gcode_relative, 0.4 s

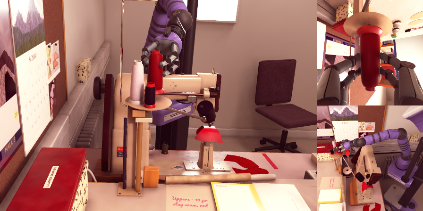R 545 483 1276, 82 30 -48, -35 94 0, 37, tips 18 -26 146, 18 27 146, -18 24 146, -18 -23 145. Camera 1263 1132 1515, -70 -62 -35, -67 74 5

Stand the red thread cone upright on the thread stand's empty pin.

G91 G1 X-0.2 Y0.0 Z-20.0 A0.0 B0.0 C0.0 S22.6
